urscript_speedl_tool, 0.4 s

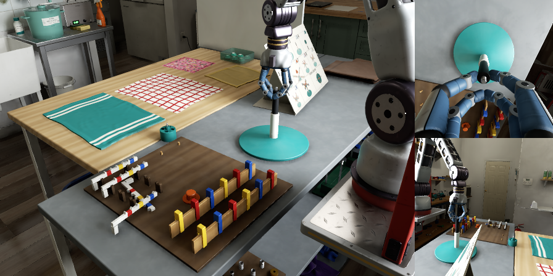R 197 447 1066, 0 100 -1, 90 0 -44, 13, tips 17 -15 146, 18 15 146, -18 5 142, -18 -4 142. Base. Camera 1499, -2 49 87, 100 4 0

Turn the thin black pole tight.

speedl(in_tool([-0.002, -0.006, 0.000, 0.00, 0.01, 0.45]), a=5)
rq_move(255)
set_thumb([0.000, 0.000, 0.000])
set_index([0.000, 0.000, 0.000])
set_middle([0.000, 0.000, 0.000])
set_ring([0.000, 0.000, 0.000])
set_base([0.000, 0.000, 0.000])
